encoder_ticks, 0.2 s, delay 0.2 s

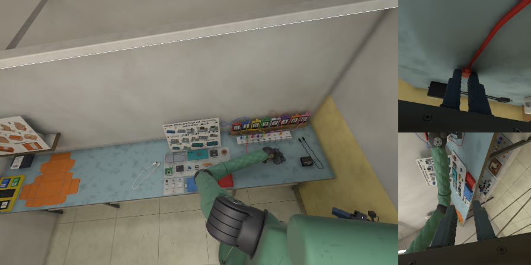R joints -26 9 20 135 83 -95 29, 382 -235 292, 19 88 -43, -21 -39 -90, 24. L joints 21 29 -52 88 56 -40 149, 714 30 16, 33 -62 -71, 89 46 0, 11. Torso joints 932. Base. Camera 3 231 1422, 42 31 -85, 42 -90 -11
1750,2152,2279,3588,2990,963,2372,24,2291,2374,1459,3048,2686,1594,3744,11,932,0,0,2048

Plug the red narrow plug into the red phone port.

1750,2152,2279,3588,2990,963,2372,24,2298,2398,1471,3103,2669,1549,3771,0,933,0,0,2048
